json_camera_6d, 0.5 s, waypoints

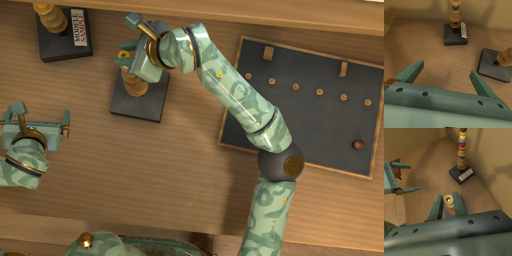R -143 -154 882, -68 -7 73, 30 -94 18, 24. L -350 -32 960, -17 -51 84, 97 6 24, 110. Base. Camera 1154, 0 -19 -98
{"right": {"position": [-0.143, -0.154, 0.882], "rotation": [-0.670, -0.341, -0.660, 0.298, -0.937, 0.181], "gripper": 0.024}, "left": {"position": [-0.350, -0.032, 0.960], "rotation": [0.170, -0.860, -0.481, 0.970, 0.060, 0.236], "gripper": 0.110}, "base": [0.000, 0.000, 0.000]}

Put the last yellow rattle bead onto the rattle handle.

{"right": {"position": [-0.143, -0.149, 0.906], "rotation": [-0.670, -0.340, -0.659, 0.298, -0.937, 0.181], "gripper": 0.018}, "left": {"position": [-0.350, -0.032, 0.960], "rotation": [0.170, -0.860, -0.481, 0.970, 0.059, 0.236], "gripper": 0.110}, "base": [0.000, 0.000, 0.000]}
